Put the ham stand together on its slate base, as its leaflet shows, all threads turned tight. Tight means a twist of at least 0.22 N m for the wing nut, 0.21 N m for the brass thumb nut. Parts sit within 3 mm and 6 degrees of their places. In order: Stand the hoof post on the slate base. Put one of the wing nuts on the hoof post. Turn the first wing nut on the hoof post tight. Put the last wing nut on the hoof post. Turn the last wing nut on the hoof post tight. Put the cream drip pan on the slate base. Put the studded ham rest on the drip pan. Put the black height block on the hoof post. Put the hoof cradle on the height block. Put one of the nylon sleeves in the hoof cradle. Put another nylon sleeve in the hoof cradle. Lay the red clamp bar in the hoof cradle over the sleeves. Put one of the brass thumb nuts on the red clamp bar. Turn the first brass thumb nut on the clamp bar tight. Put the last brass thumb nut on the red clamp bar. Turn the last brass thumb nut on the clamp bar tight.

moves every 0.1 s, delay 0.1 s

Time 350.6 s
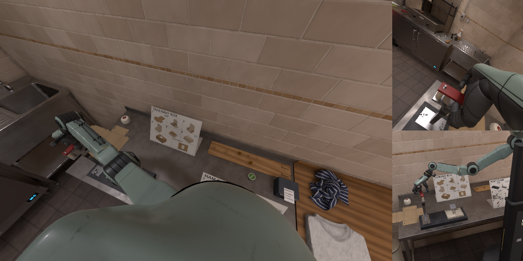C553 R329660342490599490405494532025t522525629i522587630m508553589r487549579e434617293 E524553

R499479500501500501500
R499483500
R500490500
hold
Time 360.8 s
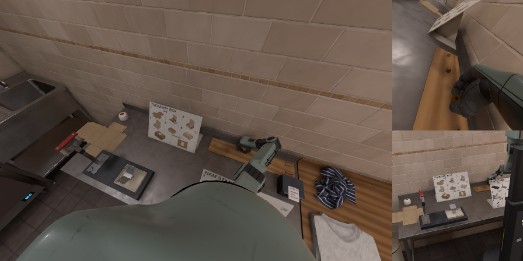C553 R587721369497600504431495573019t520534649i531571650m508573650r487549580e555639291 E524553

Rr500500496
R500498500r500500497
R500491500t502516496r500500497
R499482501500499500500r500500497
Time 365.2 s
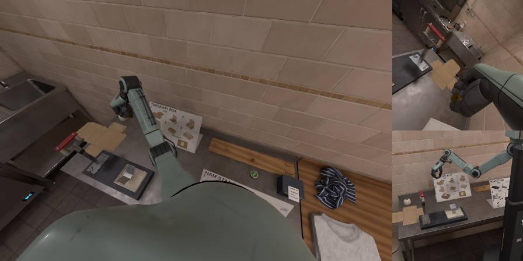C553 R396642384501599512402499521017t520535649i531570650m508573650r487551567e465627312 E524553

R451492479497498502500
R451492480497498501500
R451491480497498501500
R451491479498498502500
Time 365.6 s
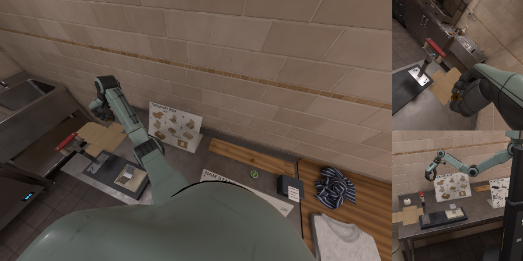C553 R373638375500600506402499518017t520535649i531571650m508573650r487551567e453620310 E524553

R451492478498499502500
R452492477498499501500
R453491476498499501500
R454491475498499501500
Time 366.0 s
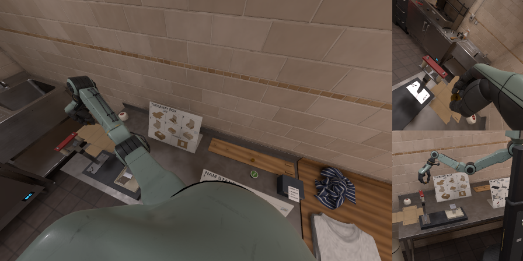C553 R352635365499600502401499516017t520535649i531571650m508573650r487551567e441610307 E524553

R458492475499499501500
R464493477499499502500
R476500484
R488506492
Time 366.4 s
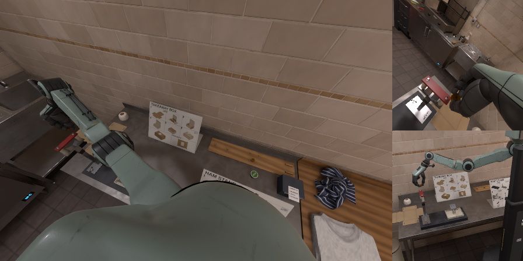C553 R334632354498600500401498514017t520535649i531571650m508573650r487551567e431598303 E524553

R496506498
R500502501
hold
hold
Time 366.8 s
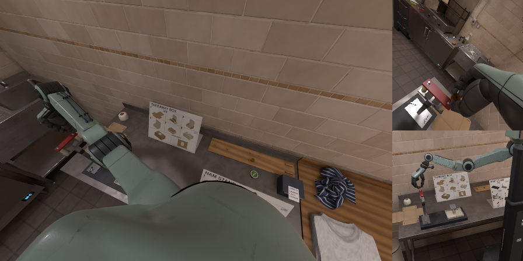C553 R332634353498600500401498515017t520535649i531571650m508573650r487551567e429598302 E524553

Rt501516496m500493497
R501502499
R502504499501501500500
R502505499502501501500
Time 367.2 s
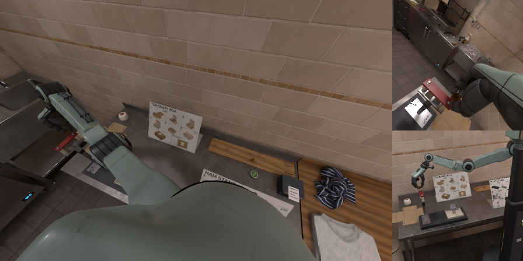C553 R332635353498600500401498515017t520535649i531571650m508573650r487551567e430598302 E524553

R501505498
R501505498
R501505499
R501505500
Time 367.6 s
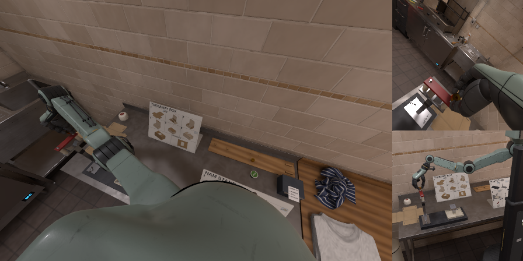C553 R333637353497600502401496515017t520535649i531571650m508573650r487551567e431602301 E524553

R500504500
R500503500
R500503500
R501504500
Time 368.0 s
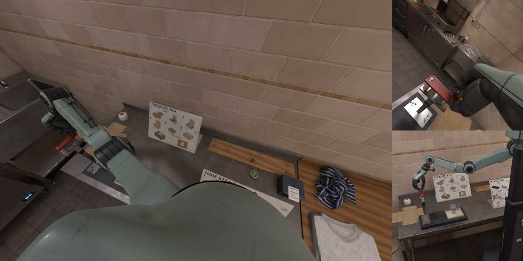C553 R332639353497600502401496515017t520535649i531571650m508573650r487551567e431603300 E524553

R501504500
hold
hold
Rt500508498i499496499m500496499
Rt500499500i500499500m500499500
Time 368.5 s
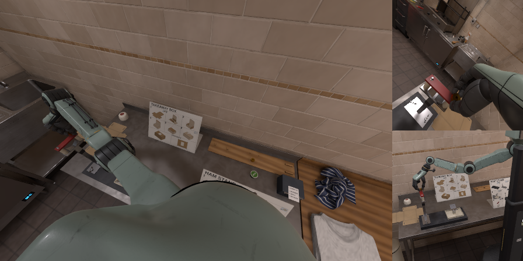C553 R333640353497600502401496515018t520535649i531571650m508574650r487551567e431604300 E524553

Ri500501500m500501500
hold
Rt500500499i500502500m500501500
Rt500499500m500502500
Rt500495500i500506500m500505500r500500501
Rt500492500i500511500m500510500r500498506
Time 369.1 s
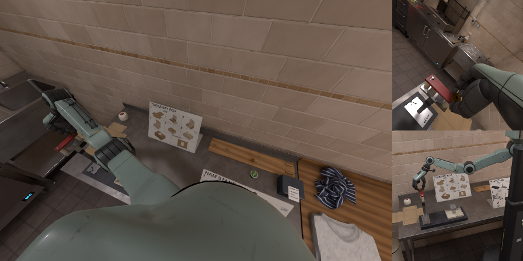C553 R333641353497600502401496515022t520533649i531573650m508575650r487551567e431604300 E524553

Ri500512500m500509500
Rt500497500i500508500r500499506
Rr500499506
Rt500501500r500499506
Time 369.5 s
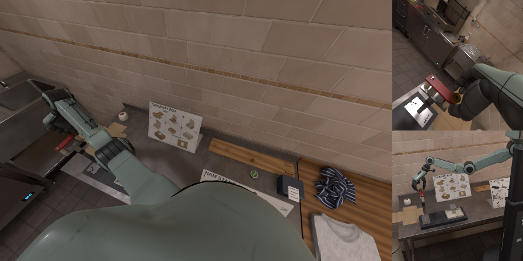C553 R333641353497600502401497515040t519526649i531585650m508585650r487549573e431604300 E524553

hold
hold
Rr500500501
hold
R500500496
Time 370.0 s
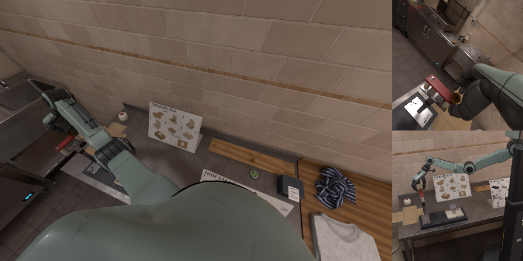C553 R333641353497600502401496515040t520526649i531586650m508586650r487548579e431604300 E524553

R499499489
R503499481
R511500475
R516501476
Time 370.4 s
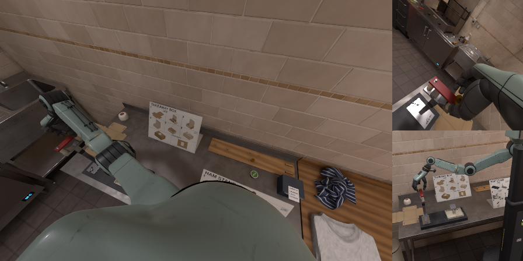C553 R333640348497600502401496515040t520527649i531586650m508586650r487548580e432608298 E524553

R516500497
R514500520500500499500
R508501528
R504501529
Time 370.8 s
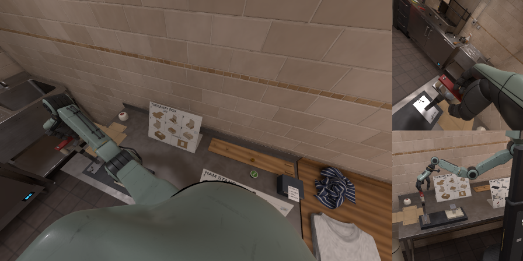C553 R339640346496600502401496515040t520527649i531586650m509586650r487548580e435615297 E524553

R511501538
R518502542m497489498
R503501526500502500500i498495499m499491498
R481500505i498488499m500498500
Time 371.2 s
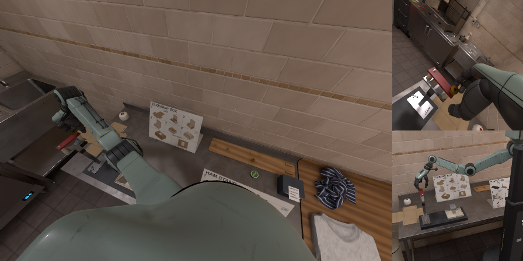C553 R343641359497600502401497515045t520527649i533596651m508587650r487548580e437609303 E524553

R470498481i499497499m500501500
R477499464
R491501458i500501500
R509501464m500501500
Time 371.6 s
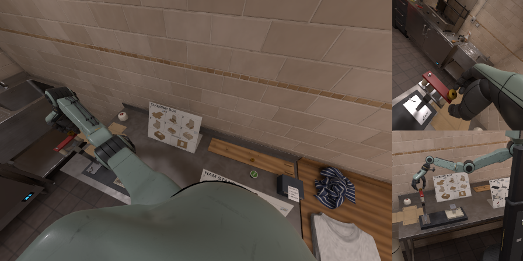C553 R333641353497600502401497516039t520527649i530585649m508585650r487548580e431604301 E524553

R519499476
R519499501
R513500522
R506502528
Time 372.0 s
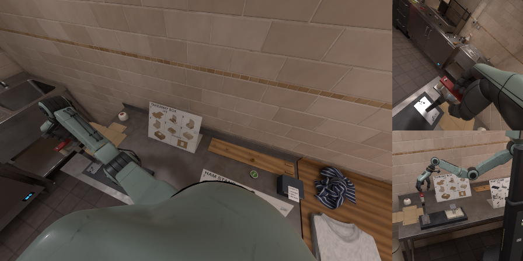C553 R338640344496600503401496516040t520527649i530586650m508586650r487548580e434617295 E524553

R504502531
R513502540m498496500
R518502540m497490499
R501501524m499493499
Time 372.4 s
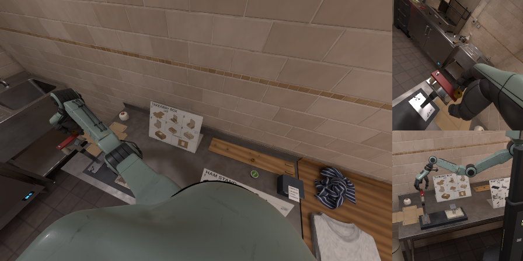C553 R341641355497600502401496514045t520527649i532592651m508590651r487548580e437610302 E524553

R478499503i499488499m500499500
R470498479i500497500
R478499462i500499500m501502500
R494501459i500501500m500501500
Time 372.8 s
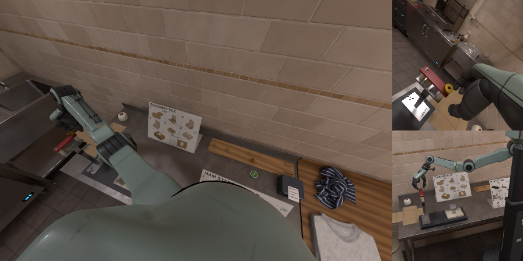C553 R334641357497600501401497516038t519527649i531584650m508585650r487548580e431601303 E524553

R511500466i500501500
R520499479i500501500
R518499504
R512500523
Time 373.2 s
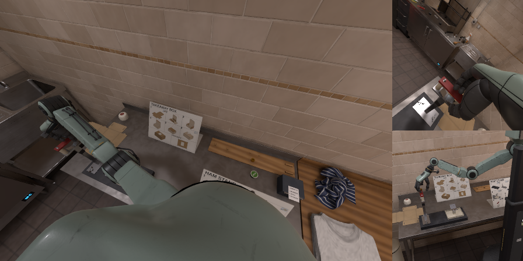C553 R337641343496600503401496516039t520527649i531585650m508586650r487548580e434616294 E524553

R504501528
R505501532
R514501540
R516501538m498491498
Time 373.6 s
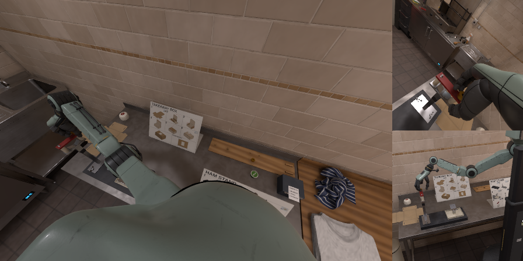C553 R340641352497600502401496514043t520527649i531586650m510593651r487548580e436612301 E524553

R499500522i498492499
R477499501i498489499m500499500
R470498478i500498500m500501500
R479499462
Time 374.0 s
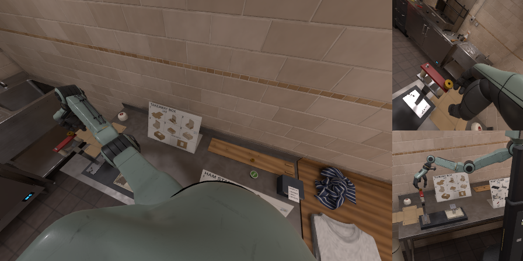C554 R337641359497600501401497516039t519527649i530585650m508584650r487548580e432602303 E524553

R496501459
R512500466i500501500
R520499482
R518499506
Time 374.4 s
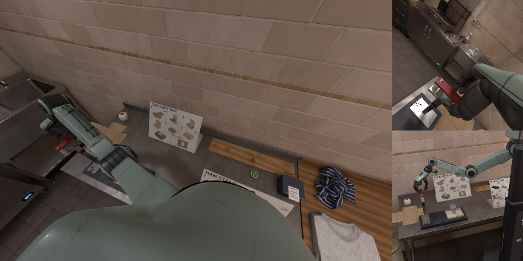C553 R335641344497600503401496516039t520527649i531585650m508586650r487548580e433614295 E524553

R511500524
R504501528
R506501533
R515501540
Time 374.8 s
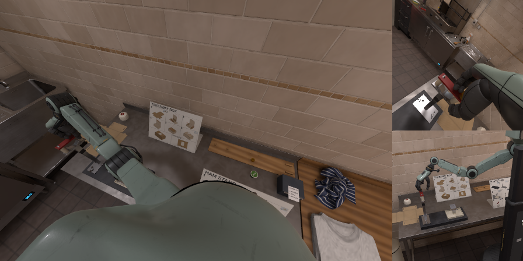C553 R339641349496600502401496514043t520527649i531586650m510591651r487548580e435614299 E524553

R515500536m498490498
R497500520i498490499
R475499499i499489499m500499500
R470498476i500498500m501502501
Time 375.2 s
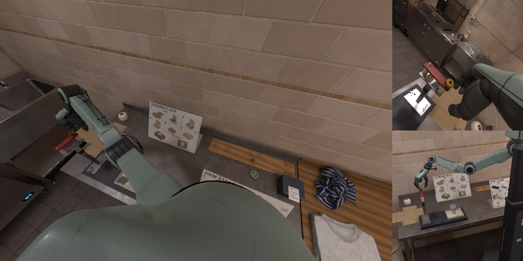C554 R340641360497600501401497516040t519527649i531587650m508584649r487548580e435606303 E524553

R480499461
R498501460i500502500
R513499467
R520499484
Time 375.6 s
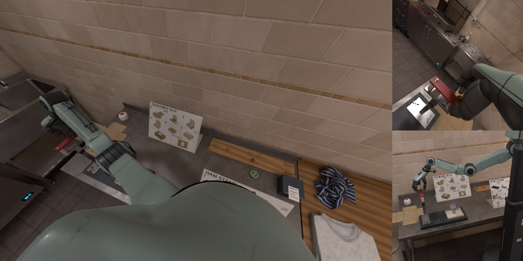C553 R334641348497600502401497516039t520527649i531585650m508586650r487548580e433610297 E524553

R518500509
R510501525
R503501527
R506500533m498498499
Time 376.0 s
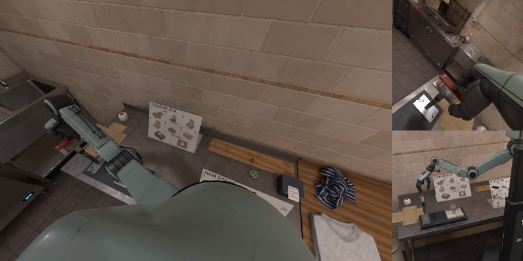C553 R339641347496600502401496515041t520527649i531586650m510587650r487548580e435615297 E524553

R517501541
R514500535m497490498
R494500518i498489499
R473498497i499490499m500499500
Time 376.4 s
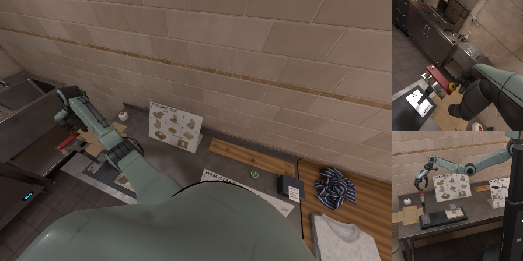C553 R343641359497600502401497515043t520527649i531593651m508586650r487548580e437608303 E524553

R471498475i500498500m501502500
R482499460
R499501460i500502500
R514499468i500501500
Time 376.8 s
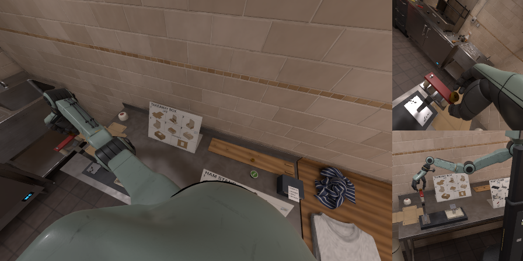C553 R333641351497600502401497516039t519527649i531584650m508585650r487548580e432606300 E524553

R520498487
R517499511
R510501526
R503501527
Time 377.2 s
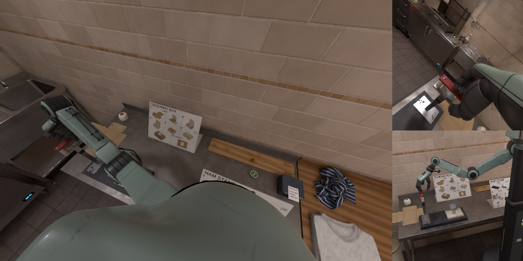C553 R339641345496600503401496516040t519527649i531585650m509586650r487548580e434616296 E524553

R507501534m498497500
R518501541m497492499
R511500532m498490499
R488500512i497488499m499496499
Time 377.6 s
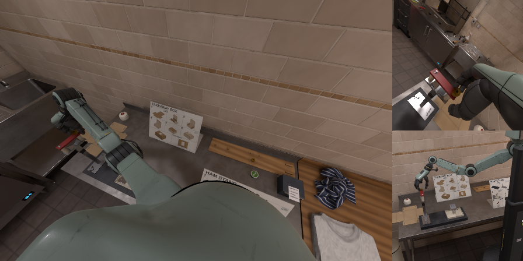C553 R342641357497600502401496515046t520527649i533596651m509588650r487548580e437610302 E524553

R476498494i499491499m499500500
R482498491i500498500m500502500
Ri500501500
R499499501
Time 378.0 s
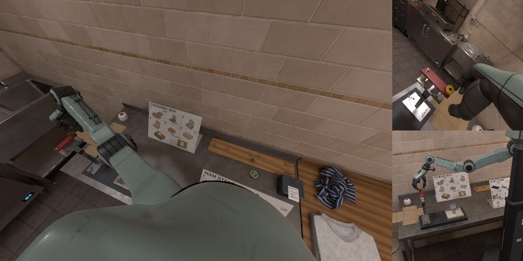C553 R336641358497600502401497516038t519527649i530584650m507585650r487548580e432602304 E524553

R502499502
R502499502
R499500497
R493500481
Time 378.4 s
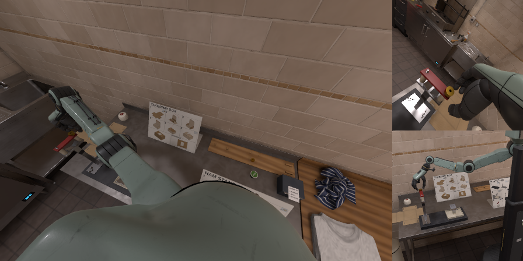C553 R335641358497600502401497516040t520527649i530586650m508586650r487548580e432602303 E524553

R491500466
R501500464
R513499469
R518500486
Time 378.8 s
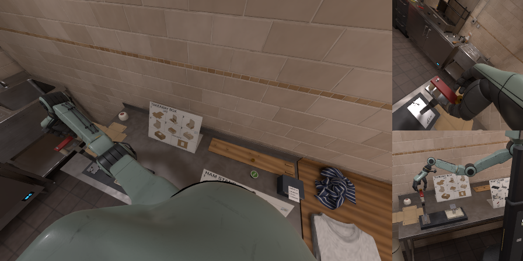C553 R334641347497600502401496516040t520527649i530586650m508586650r487548580e432611297 E524553

R516500511
R510501526
R504501527
R508501534
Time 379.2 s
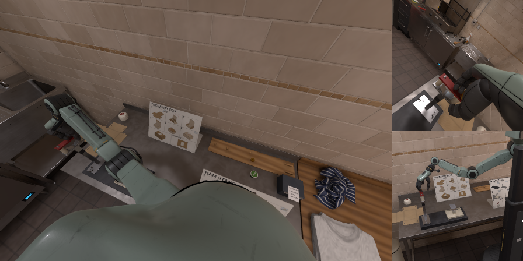C553 R339641347496600502401496515041t520527649i530586650m510588650r487548580e435615297 E524553

R518501541m497491498
R512500533m499490498
R491500514i498488499m500496500
R471498493i500493499m501500500
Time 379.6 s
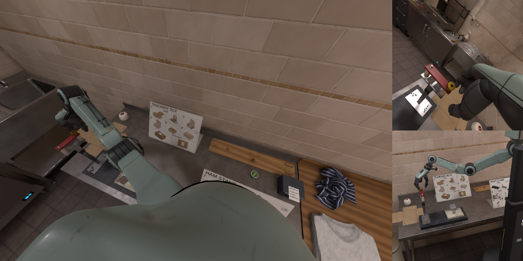C553 R343641360497600502401497515042t519527649i531590650m508585649r487548580e437608303 E524553

R472498473i500499500
R484500460m500502500
R501501461
R515499468
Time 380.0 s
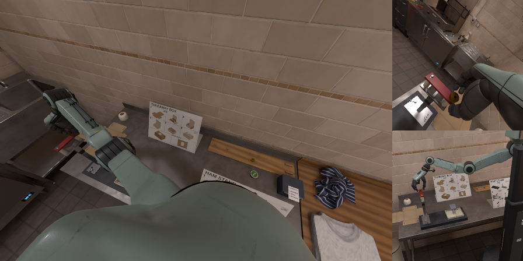C553 R333641351497600502401497516039t519527649i531585650m508585649r487548580e432606300 E524553

R520499487
R516500511
R509501526
R503501527
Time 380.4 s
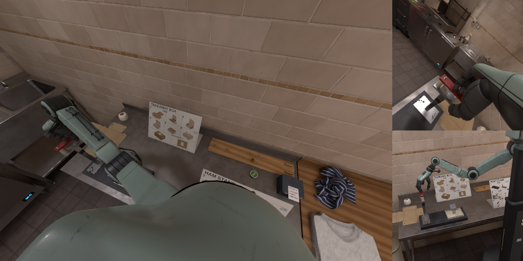C553 R339641345496600503401496516040t519527649i530585650m508586650r487548580e434616296 E524553

R507501534
R518502541m497491499
R512500532m498490498
R491500514i498488499m500497500
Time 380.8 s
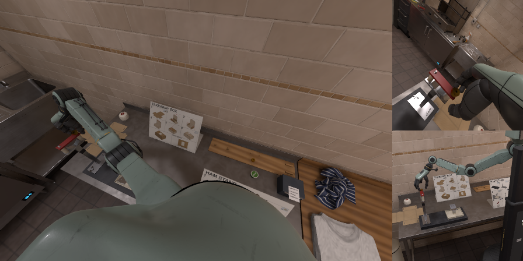C553 R342641357497600502401496515046t520527649i533596651m508588650r487548580e437610302 E524553

R472498493m500501500
R472499473i500499500
R483500460
R501501461i500501500
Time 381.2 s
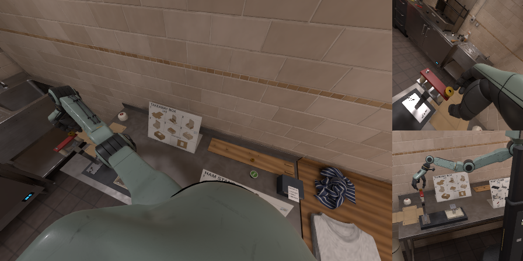C553 R334641356497600501401497516039t519527649i531585650m508585650r487548580e431602302 E524553

R515499469
R520499487
R516500511
R509501526
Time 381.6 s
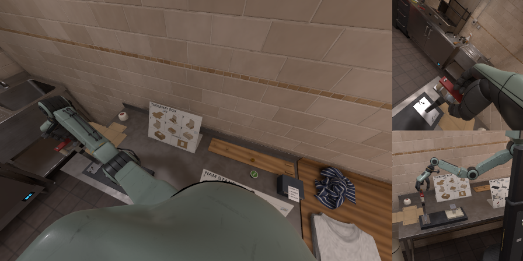C553 R337641343496600503401496516040t520527649i531586650m508586650r487548580e434617294 E524553

R503501528m500499500
R508501535
R518501543m497493499
R513501537m497489498
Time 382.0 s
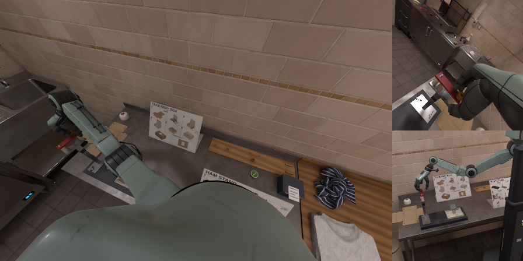C553 R340641353497600502401497514044t520527649i531586650m510594652r487548580e436612301 E524553

R493500518i497488499m499496499
R473498494i499493499m501500500
R472498472i500499500m501502500
R483500459
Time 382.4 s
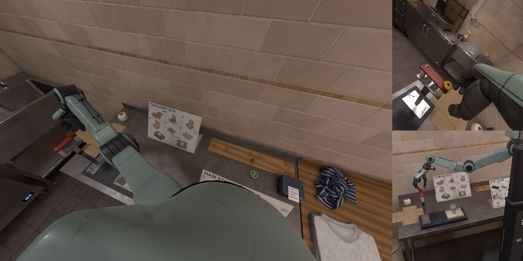C554 R336641359497600501401497516039t519527649i531585650m507584650r487548580e432601303 E524553

R500501461
R514499469
R519499487
R517500512
